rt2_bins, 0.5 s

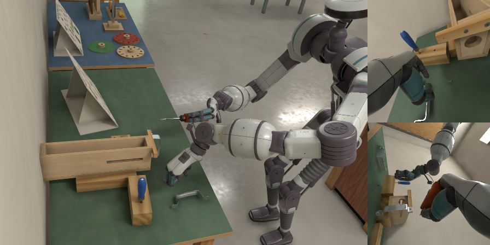R 727 32 1000, 98 15 -14, -6 85 52, 36, tips 27 30 154, 31 87 155, 6 85 154. L 835 293 875, -1 -6 -100, -87 -48 4, 9, tips 24 -36 133, 27 -76 135, 8 -55 93. Base. Camera 1146 1197 1888, -26 -76 -60, -97 23 13

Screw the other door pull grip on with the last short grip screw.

0 128 128 128 128 128 128 211 128 128 128 128 128 128 128 128 128 144 95 96 147 111 105 246 128 127 128 128 128 128 128 129 128 128 128 128
